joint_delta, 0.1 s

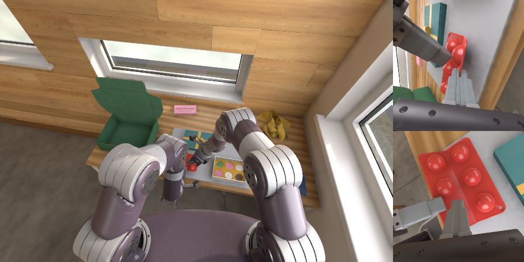R joints -17 54 37 73 -96 -30 -125, 447 45 65, 4 53 -85, 88 -41 -22, 0. L joints -25 48 71 79 13 -72 95, 411 77 50, 80 -14 -58, -57 11 -81, 2. Torso joints 777. Base. Camera 17 2 895, 60 2 -80, 3 -100 0

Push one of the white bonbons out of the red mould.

R495507517490522502480500 L499499500498501492503498 B500500500
